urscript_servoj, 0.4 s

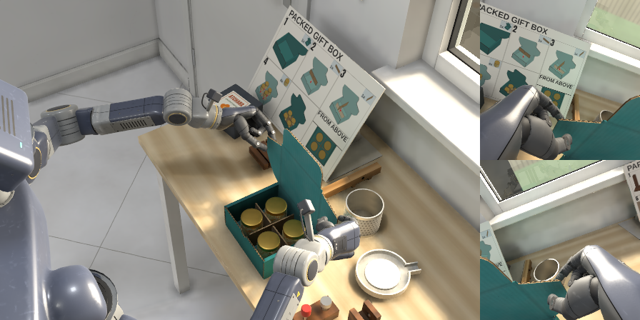R joints 51 64 -79 90 47 -39 86, 650 -138 977, 35 74 -57, 90 -43 0, 12, tips 15 28 124, 16 66 126, 7 43 74, -10 40 66, -21 39 59. L joints 50 60 -74 89 48 -41 80, 650 139 976, 34 -75 -57, -91 -42 1, 11, tips 15 -28 124, 15 -65 125, 7 -44 74, -10 -40 66, -21 -39 59. Torso joints 539. Base. Camera 58 -786 2104, 33 59 -74, 87 -50 -1
servoj([0.8856, 1.1139, -1.3725, 1.5642, 0.8163, -0.6771, 1.4972]) # right
rq_move(224) # right
set_thumb([0.015, 0.028, 0.124]) # right
set_index([0.016, 0.066, 0.126]) # right
set_middle([0.007, 0.043, 0.074]) # right
set_ring([-0.010, 0.040, 0.066]) # right
set_little([-0.021, 0.039, 0.059]) # right
servoj([0.8675, 1.0498, -1.2910, 1.5522, 0.8326, -0.7233, 1.3900]) # left
rq_move(225) # left
set_thumb([0.015, -0.028, 0.124]) # left
set_index([0.015, -0.065, 0.125]) # left
set_middle([0.007, -0.044, 0.074]) # left
set_ring([-0.010, -0.040, 0.066]) # left
set_little([-0.021, -0.039, 0.059]) # left
set_torso([0.539])
set_base([0.000, 0.000, 0.0000])

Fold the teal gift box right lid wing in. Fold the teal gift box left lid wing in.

servoj([0.8566, 1.0919, -1.3707, 1.5482, 0.7688, -0.6696, 1.5155]) # right
rq_move(221) # right
set_index([0.015, 0.067, 0.126]) # right
set_middle([0.007, 0.043, 0.075]) # right
set_ring([-0.011, 0.040, 0.066]) # right
servoj([0.8354, 1.0318, -1.2885, 1.5343, 0.7894, -0.7144, 1.4117]) # left
rq_move(222) # left
set_thumb([0.015, -0.027, 0.124]) # left
set_index([0.015, -0.066, 0.125]) # left
set_ring([-0.010, -0.040, 0.067]) # left
set_little([-0.021, -0.039, 0.060]) # left
set_base([0.000, 0.000, -0.0002])
